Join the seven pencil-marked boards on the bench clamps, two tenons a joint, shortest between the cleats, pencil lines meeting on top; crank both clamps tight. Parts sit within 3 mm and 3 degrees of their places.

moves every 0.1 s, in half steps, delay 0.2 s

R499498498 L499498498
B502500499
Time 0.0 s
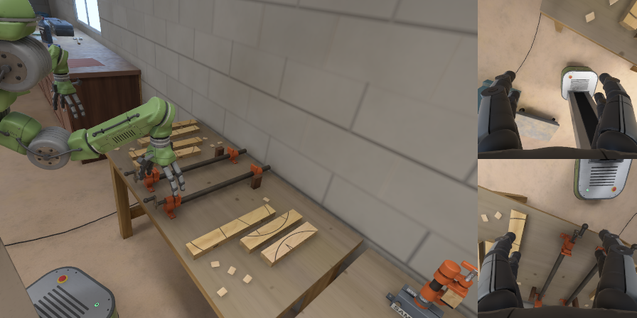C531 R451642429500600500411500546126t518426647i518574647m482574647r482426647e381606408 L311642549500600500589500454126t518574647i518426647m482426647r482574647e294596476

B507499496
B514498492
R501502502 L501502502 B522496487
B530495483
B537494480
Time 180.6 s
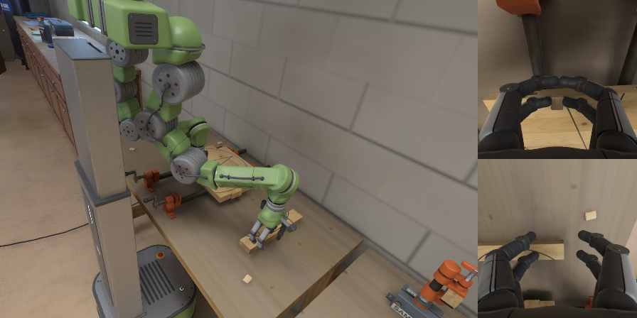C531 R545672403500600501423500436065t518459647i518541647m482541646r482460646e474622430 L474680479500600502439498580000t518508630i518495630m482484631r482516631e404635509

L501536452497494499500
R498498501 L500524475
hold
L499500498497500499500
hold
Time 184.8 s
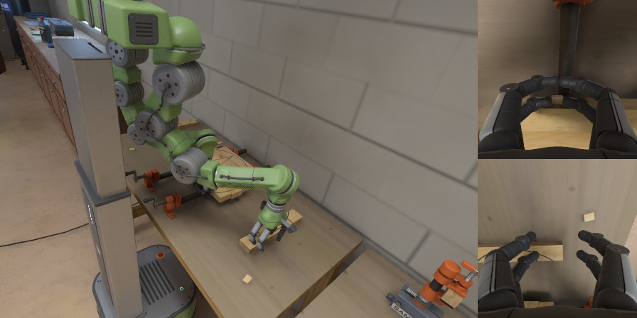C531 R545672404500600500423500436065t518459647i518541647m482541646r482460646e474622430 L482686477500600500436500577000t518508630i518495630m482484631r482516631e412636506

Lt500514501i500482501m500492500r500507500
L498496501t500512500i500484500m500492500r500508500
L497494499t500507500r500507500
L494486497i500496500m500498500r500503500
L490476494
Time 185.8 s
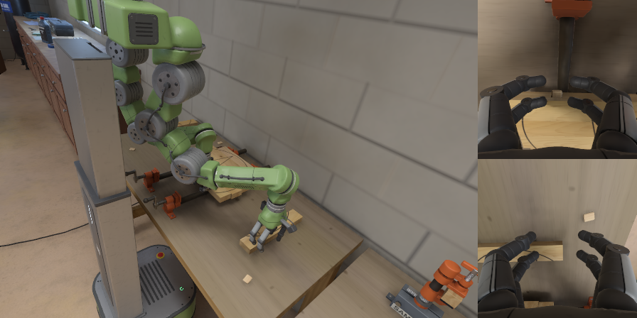C531 R545672404500600500423500436065t518459647i518541647m482541646r482460646e474622430 L480677476501600500436500577032t518524631i518476631m482476631r482524631e412634506

hold
hold
hold
hold
hold
R498496501e500502500 L498498501e504504500
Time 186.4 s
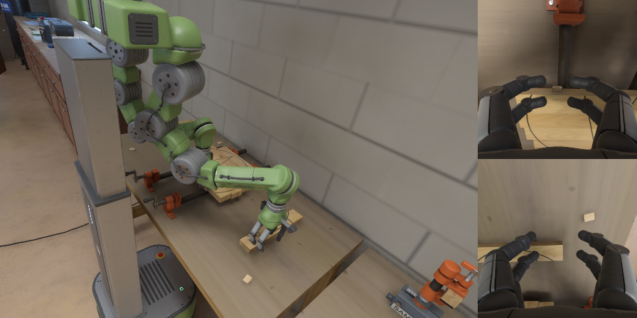C531 R545672404500600500423500436065t518459647i518541647m482541646r482460646e474622430 L480673475500600500436500577032t518524631i518476631m482476631r482524631e412633505

Re503510501 Le506510499
Re504514500 Le506512499
Re503512501 Le506510499
Re503508501 Le504506500
R496498500e502504499 Le504504500
Re502508499
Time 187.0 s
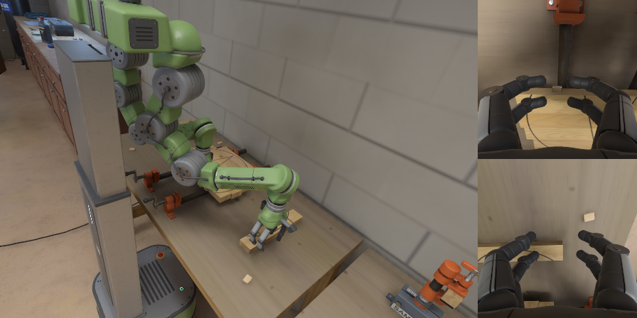C531 R545672404500600500423500436065t518459647i518541647m482541646r482460646e474625430 L480673475500600500436500577032t518524631i518476631m482476631r482524631e413636505

hold
hold
hold
hold
hold
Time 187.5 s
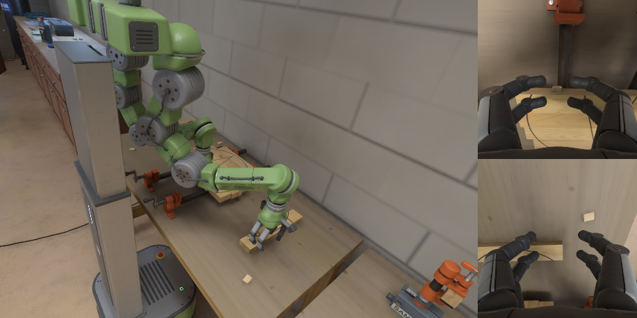C531 R545672404500600500423500436065t518459647i518541647m482541646r482460646e474626430 L480673475500600500436500577032t518524631i518476631m482476631r482524631e413636505

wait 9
L499500523
L500502550500502500500e484494513
L502506579
L503506598500504500500
L503508612
L505506615502504499500
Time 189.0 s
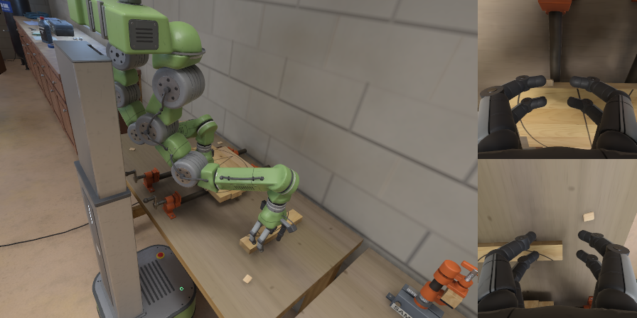C531 R545672404500600500423500436065t518459647i518541647m482541646r482460646e474625430 L480674487500600500437500578032t518524631i518476631m482476631r482524631e410636508

L504508618502504499500
L504508618502504499500
L504506618502504499500
L504506618503504501500
L505506620503504501500
